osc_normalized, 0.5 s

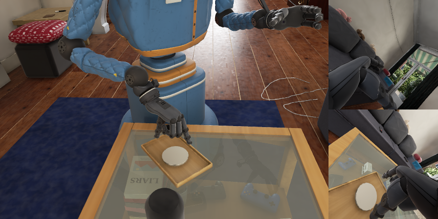R 446 -287 86, 18 -14 -97, 92 38 11, 67, tips 17 -11 123, 29 102 125, 6 44 74, -13 40 66. L 544 122 384, 55 -84 7, -81 -55 -22, 96, tips 17 13 122, 29 -106 124, 6 -107 125, -18 -107 121. Camera 954 -636 608, -70 45 -55, 59 81 -8

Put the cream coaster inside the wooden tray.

[-0.108, 0.014, 0.412, -0.491, -0.537, 0.330, -0.41, 0.000, 0.000, 0.000, 0.000, 0.000, 0.000, 0.000, 0.000, 0.000, 0.000, 0.000, 0.000, 0.000, 0.000, 0.000, 0.000, 0.000, 0.000, -1.00, 0.000, 0.000, 0.000, 0.000, 0.000, 0.000, 0.000, 0.000, 0.000, 0.000, 0.000, 0.000]
